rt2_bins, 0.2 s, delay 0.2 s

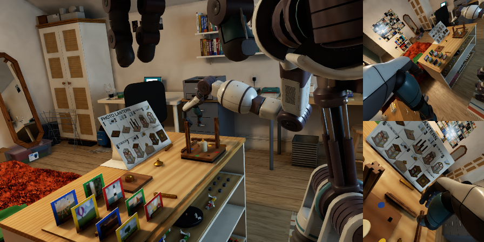R 406 -794 150, -10 -26 -96, 94 -33 -1, 32, tips 21 31 153, 34 84 154, 9 84 154. L 247 454 572, 0 0 -100, -71 70 0, 119, tips 22 14 152, 30 -130 154, 6 -130 154. Base. Camera 202 705 568, 17 -95 -25, -98 -16 -8

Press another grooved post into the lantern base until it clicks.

0 134 121 109 146 121 127 185 128 128 128 128 128 128 128 128 128 128 128 128 128 128 128 0 128 128 128 128 128 128 128 128 128 128 128 128
